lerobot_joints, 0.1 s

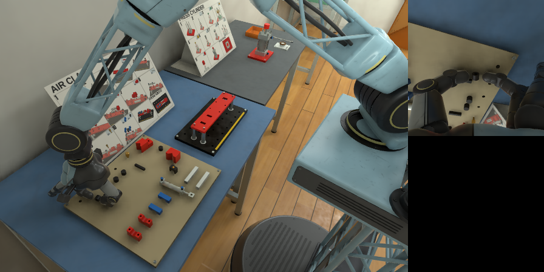R joints -40 54 6 90 -8 37 29, 597 509 868, 1 0 -100, 93 36 1, 25, tips 0 -26 158, 30 125 157, 0 23 160, -30 125 157. Torso joints 584. Camera 109 683 1547, 42 -60 -68, -79 -61 5
{"j1.pos": -39.7, "j2.pos": 53.6, "j3.pos": 5.6, "j4.pos": 89.6, "j5.pos": -8.2, "j6.pos": 37.0, "j7.pos": 28.8, "grip.pos": 17, "thumb_x.pos": 0.0, "thumb_y.pos": -25.5, "thumb_z.pos": 157.8, "index_x.pos": 30.3, "index_y.pos": 124.8, "index_z.pos": 156.6, "middle_x.pos": 0.0, "middle_y.pos": 23.1, "middle_z.pos": 159.6, "ring_x.pos": -30.3, "ring_y.pos": 124.5, "ring_z.pos": 157.2, "t1.pos": 584.0}

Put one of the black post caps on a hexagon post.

{"j1.pos": -39.8, "j2.pos": 53.8, "j3.pos": 5.6, "j4.pos": 89.5, "j5.pos": -8.2, "j6.pos": 36.7, "j7.pos": 28.8, "grip.pos": 17, "thumb_x.pos": 0.0, "thumb_y.pos": -25.7, "thumb_z.pos": 157.4, "index_x.pos": 30.3, "index_y.pos": 124.5, "index_z.pos": 156.6, "middle_x.pos": 0.0, "middle_y.pos": 23.4, "middle_z.pos": 159.8, "ring_x.pos": -30.3, "ring_y.pos": 124.4, "ring_z.pos": 157.3, "t1.pos": 584.0}
